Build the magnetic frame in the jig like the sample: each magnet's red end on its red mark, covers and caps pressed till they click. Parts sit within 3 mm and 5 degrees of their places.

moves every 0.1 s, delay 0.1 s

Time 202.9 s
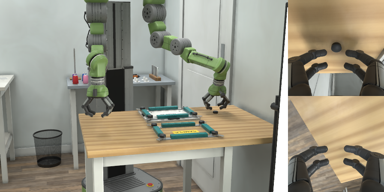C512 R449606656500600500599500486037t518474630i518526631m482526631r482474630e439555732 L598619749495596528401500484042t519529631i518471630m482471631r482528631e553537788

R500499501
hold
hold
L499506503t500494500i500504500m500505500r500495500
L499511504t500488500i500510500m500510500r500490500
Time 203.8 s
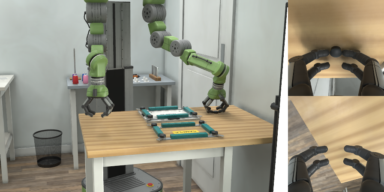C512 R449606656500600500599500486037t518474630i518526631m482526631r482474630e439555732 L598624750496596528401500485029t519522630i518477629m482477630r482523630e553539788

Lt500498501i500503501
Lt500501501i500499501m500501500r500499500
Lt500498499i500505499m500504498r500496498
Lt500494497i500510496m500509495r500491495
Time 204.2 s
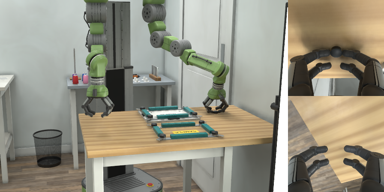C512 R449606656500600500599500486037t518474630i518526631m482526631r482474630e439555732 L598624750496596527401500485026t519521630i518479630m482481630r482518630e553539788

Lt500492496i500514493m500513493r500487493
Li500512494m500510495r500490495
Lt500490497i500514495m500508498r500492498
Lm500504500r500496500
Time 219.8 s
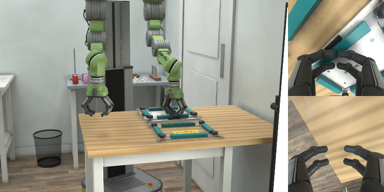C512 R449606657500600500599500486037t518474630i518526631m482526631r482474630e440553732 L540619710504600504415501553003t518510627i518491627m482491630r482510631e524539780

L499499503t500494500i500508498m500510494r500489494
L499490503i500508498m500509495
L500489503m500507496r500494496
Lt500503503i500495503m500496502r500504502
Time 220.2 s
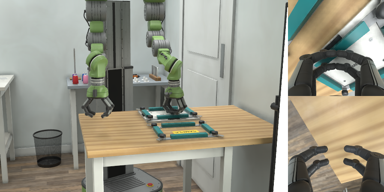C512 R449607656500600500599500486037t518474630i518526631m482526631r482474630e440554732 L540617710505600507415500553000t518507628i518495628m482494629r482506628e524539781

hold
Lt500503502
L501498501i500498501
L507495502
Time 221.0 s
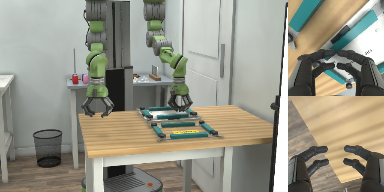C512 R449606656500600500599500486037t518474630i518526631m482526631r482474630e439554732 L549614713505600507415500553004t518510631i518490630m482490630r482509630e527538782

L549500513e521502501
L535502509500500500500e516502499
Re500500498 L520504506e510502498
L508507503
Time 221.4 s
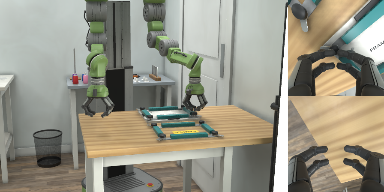C512 R450606656500600500599500486037t518474630i518526631m482526631r482474630e439554732 L567615717504600507415500552004t518510631i518490630m482490630r482509630e535538783

L501510502
L499513502
L499516502
L499517502i500499502
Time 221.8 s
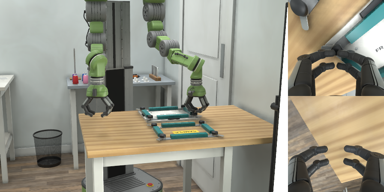C512 R449606656500600500599500486037t518474630i518526631m482526631r482474630e439554732 L569617717505600506415501553003t518509628i518491629m482490630r482509630e536539783

L499517502t500502503m500501500
L499514503t500499502i500502501m500504498r500496498
L498508503t500497501i500505499m500508496r500492496
L498499503t500494499i500509496m500512493r500488493
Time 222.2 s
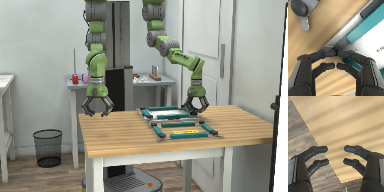C512 R449606657500600500599500486037t518474630i518526631m482526631r482474630e440554732 L569617717504600505415501553003t518510627i518491627m482492630r482508630e537539782

L498490504m500509494
L497487511t500496500i500505499m500507496r500494496
L494490522t500503503i500495504m500496502r500504502
L491495537
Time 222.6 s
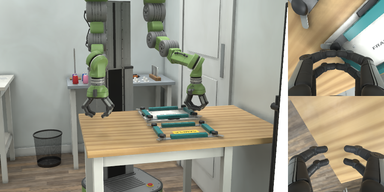C512 R450606656500600500599500486037t518474630i518526631m482526631r482474630e439554732 L568614719504600507415500553000t518507628i518495627m482494629r482506628e535539785

L489498546t500503502
L490505542
L494510530
L498512515
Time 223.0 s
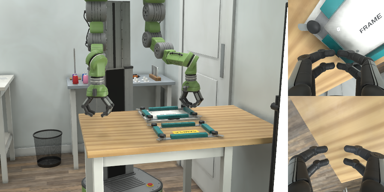C512 R449606657500600500599500486037t518474630i518526631m482526631r482474630e439554732 L563615736505600507415501553004t518510630i518490630m482490630r482509630e529544801

L499512505
L500514501
L499515501
L499517502
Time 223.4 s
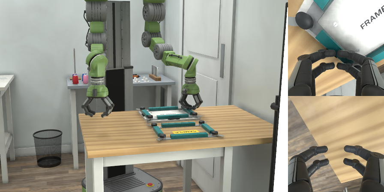C512 R449606656500600500599500486037t518474630i518526631m482526631r482474630e440554732 L564618738505600506415501553002t518510628i518491628m482490630r482510630e528546804

L499517503t500502503i500498503m500501500r500499500
L499513503t500500502i500501501m500504498r500496498
Re500499500 L499508503t500497501i500505500m500508496r500493496e499505500
L499499503t500495500i500509498m500511494r500490494
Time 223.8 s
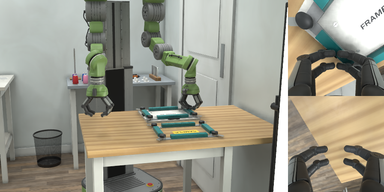C512 R449606657500600500599500486037t518474630i518526631m482526631r482474630e440554732 L564619738504600505415501553003t518509627i518491627m482492630r482508630e529546804

L498490504i500508498m500508495
L497485511t500497500i500505499m500505497r500494497
L494485521t500503503i500495503m500496502r500504502
L491492536
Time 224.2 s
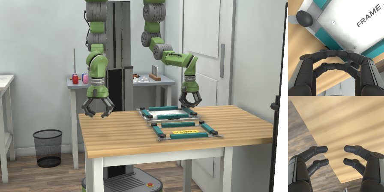C512 R450606656500600500599500486037t518474630i518526631m482526631r482474630e439554732 L563615741504600507415500553000t518507628i518495628m482494629r482506628e527546806

L490498546
L491503541
L494505529
L497508515
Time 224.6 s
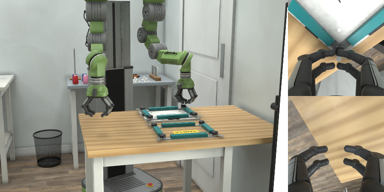C512 R449606656500600500599500486037t518474630i518526631m482526631r482474630e439554732 L559614757505600507415501553004t518510631i518490630m482490630r482510630e521547820

L499511505
L500514501
L500516502
L499517502i500499502
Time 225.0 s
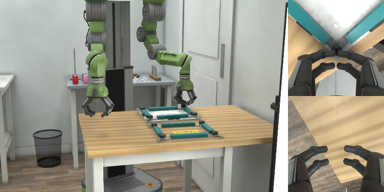C512 R449606656500600500599500486037t518474630i518526631m482526631r482474630e440554732 L558617759505600507415501553002t518509629i518491629m482490630r482510630e520548823

L499517503t500502503i500498503m500501500
L499513503t500500502i500502501m500504498r500496498
L499508502t500498502i500506500m500508496r500492496
L499499502t500495500i500510497m500511493r500488493
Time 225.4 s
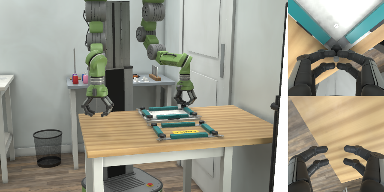C512 R449606657500600500599500486037t518474630i518526631m482526631r482474630e440554732 L558618759504600505415501553003t518509627i518491627m482491630r482510630e520548823

L499490503
L499489502i500506498m500507496r500493496
Lt500503503i500495504m500496502r500504502
hold
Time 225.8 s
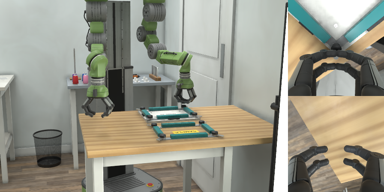C512 R450606656500600500599500486037t518474630i518526631m482526631r482474630e440554732 L558615759504600507415500553000t518507628i518495627m482494629r482506628e519547823

hold
hold
Li500499500
L501500500
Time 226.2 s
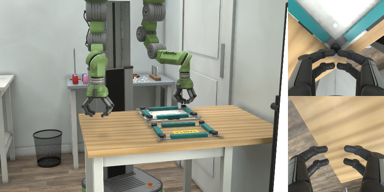C512 R449606656500600500599500486037t518474630i518526631m482526631r482474630e439554732 L558615760505600507415500553004t518510631i518490631m482490630r482510630e519547823

hold
hold
hold
Re500494500 L500496501t500505500i500494500m500494500r500506500e501494499
L500491501t500511501i500489500m500489500r500511500
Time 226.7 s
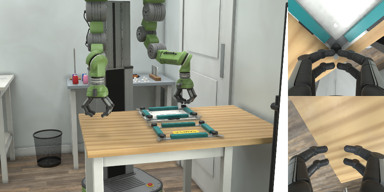C512 R449606656500600500599500486037t518474630i518526631m482526631r482474630e439554732 L558615759505600507415500553004t518510631i518490631m482490630r482510630e520547823

L500484499500499500500t500516500i500484500m500484500r500516500
L499479498500497500500t500518501i500482501m500482501r500518501
L498473493499494500500t500516505i500481508m500481508r500519508
L496470487498490500500t500515512i500481515m500481515r500519515e504493490
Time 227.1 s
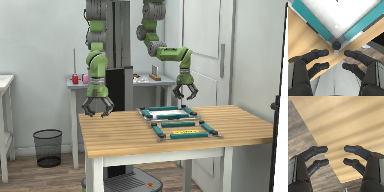C512 R449606656500600500599500486037t518474630i518526631m482526631r482474630e439552732 L558608759505600507414500551034t518526631i518476631m482476631r482524631e520543823

L495470483498487500500t500513514i500488513m500488513r500512513e505494486
L495472480498485500500i500491508m500491508r500509508e506494483
L495476479498484500500t500504504m500496503r500504503e507494481
Re500499499 L495481479498484501500e506497481
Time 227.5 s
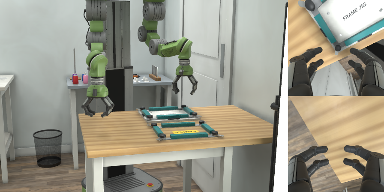C512 R449606656500600500599500486037t518474630i518526631m482526631r482474630e439552732 L556595750504600505405502531072t518544646i518456646m482456646r482544645e521540818

L495488480498484501500e506496482
L495494480498484501500t500502500e505495484
L494498480498484501500e504495484
L495499480497484501500e503496485
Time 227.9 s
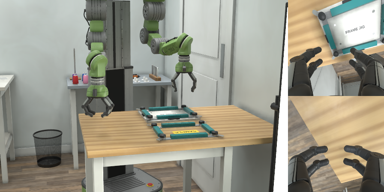C512 R449606656500600500599500486037t518474630i518526631m482526631r482474630e439552732 L554590741501600503400501508074t518545647i518454646m482454646r482546646e524538811

L496500482497485500500e503497487
L496499485498488500500e502498489
L497499491498493501500
L499500497499497501500
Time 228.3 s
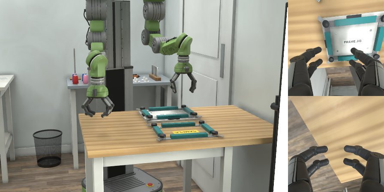C512 R449606656500600500599500486037t518474630i518526631m482526631r482474630e439552732 L552590733501600501401501488075t518546647i518454646m482454646r482546646e525536805

L500499500499498500500
hold
L500499501
L500500501
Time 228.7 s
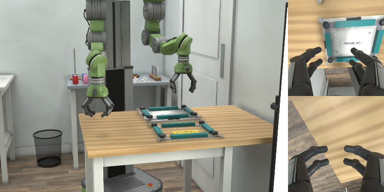C512 R449606656500600500599500486037t518474630i518526631m482526631r482474630e439552733 L552590732500600500401500485075t518546647i518454646m482454646r482546646e525536804

Rt500498500i500502500m500502500r500498500
R501499503500497500500 L502500504
R503499507500493500500 L506500509500498500500
R507499514501482501500 L515500519500494500500
R511500522501471502500 L524502530500491500500
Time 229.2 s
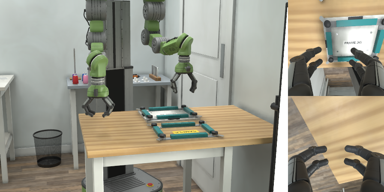C512 R450606658500600500600500494040t518472630i518528631m482528631r482472631e440552733 L553590734500600500401500483075t518546647i518454646m482454646r482546646e525536805

R515500529502462502500 L531503539500489500500
R516501533502457502500 L536503545500487500500e502509521
R517501533503455501500 L537503546500486500500e502513519
R517502533504454501500 L537503546501486500500
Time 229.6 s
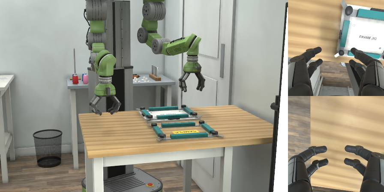C512 R456607670496600502587503550040t518472630i518528631m482528631r482472631e441554742 L567592751500600499406499466075t518546647i518454646m482454646r482546646e526538814

R517501533505454501500 L537503545501486500500
R516502533505454501500 L537504545501486499500
R516501533505454500500 L537503545501486499500
R516501533506454500500 L537503545500486499500
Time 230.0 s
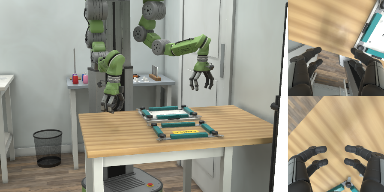C512 R463608684492600504535499593040t518472630i518528631m482528631r482472631e442553752 L583593770500600500415499447075t518546647i518454646m482454646r482546646e527541821

R517501533506454500500 L537503546500486499500
R517502533507455499500 L536503545501486499500
R516502533507455499500 L533502540501487499500
R516502533508455499500 L528502534501489499500
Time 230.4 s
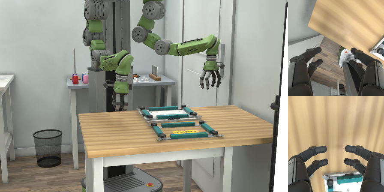C512 R470608697489599506476491597040t518472630i518528631m482528631r482472631e441552761 L597595787500600499427499432075t518546647i518454646m482454646r482546646e530541824

R516502533508455499500 L518501522501493499500
R516501533508455498500 L508500511
R515501532509455497500 L502499504
R515502532510455497500
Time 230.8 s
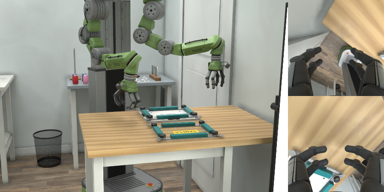C512 R477609711485599508421483559040t518472630i518528631m482528631r482472631e440549767 L606596797500600500435500424075t518546647i518454646m482454646r482546646e534541825

R516502533510455498500 L499499500500500500500
R516501533510455497500
R516501533511455497500
R516502532511456497500
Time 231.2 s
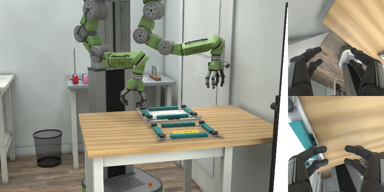C512 R484610725481598511402482494040t518472630i518528631m482528631r482472631e439546771 L606595797500600500435500424075t518546647i518454646m482454646r482546646e535540825

R516502532511457496500
R514503531512458496500
R512505527510464496500
R510507520508473497500
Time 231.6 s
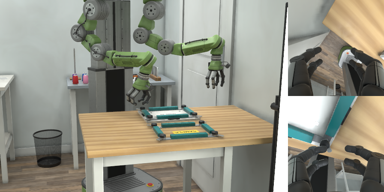C512 R492611740477596513431493428040t518472630i518528631m482528631r482472631e440543771 L606595797500600500435500424075t518546647i518454646m482454646r482546646e535540825

R505508512505484498500
R502508505503493499500
R500506502
R499504500
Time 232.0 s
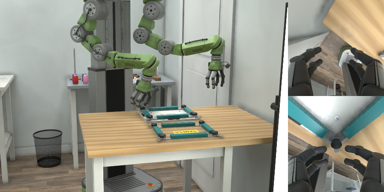C512 R494615745475596515448500415040t518472630i518528631m482528631r482472631e442544771 L606595797500600500435500424075t518546647i518454646m482454646r482546646e535540825

hold
hold
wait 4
L498499500
hold
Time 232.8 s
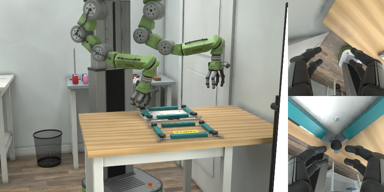C512 R494615745476596515448500415040t518472630i518528631m482528631r482472631e442544771 L606595797500600500435500424075t518546647i518454646m482454646r482546646e535540825

hold
hold
R499504500t500506500i500494500m500495500r500505500
R499508499i500490500 L499499501
R499508499i500495500m500495500r500505500
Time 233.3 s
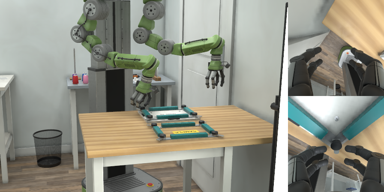C512 R494616745476596515448500415039t518473630i518528631m482527631r482473631e442545771 L606595797500600500435500424075t518546647i518454646m482454646r482546646e534540825

R499505500i500495500m500495500r500505500
Rt500501500i500497500m500495500r500505500
Rt500501500m500495500
Rt500503500i500499500r500503500
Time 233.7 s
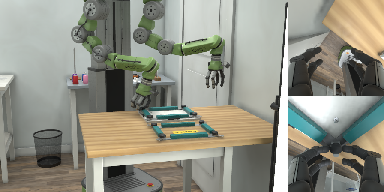C512 R494619744476596515448500415026t518478630i518520631m482521631r482479631e442546771 L606595797500600500435500424075t518546647i518454646m482454646r482546646e534540825

Rt500501500m500499499r500501500
Rt500502499i500494497m500495497r500505498
R499500500t500505497i500488494m500490495r500510495
Rt500507496i500485492m500487494r500513493
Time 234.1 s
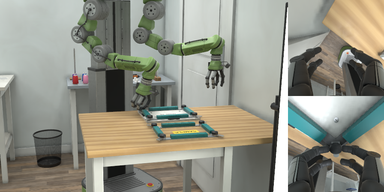C512 R494619744476596515448500415024t518480630i518519631m482516629r482483630e442546771 L606595797500600500435500424075t518546647i518454646m482454646r482546646e534540825

Rt500506497i500488494m500492496r500508496
Rt500507497i500489496m500496499r500503499
Rt500505499i500492498m500502503r500498503
Rt500504499i500494498m500504503r500496503
Rt500503499i500495498m500505503r500495503
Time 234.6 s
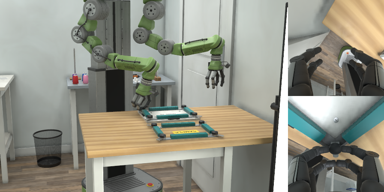C512 R494619744476596515448500415021t519480630i518517630m482507625r482492625e442546771 L606595797500600500435500424075t518546647i518454646m482454646r482546646e534540825

Rt500502499i500496499m500505502r500495503
Ri500497499
R499498501t500502499m500503501r500497501
R499497501i500497499
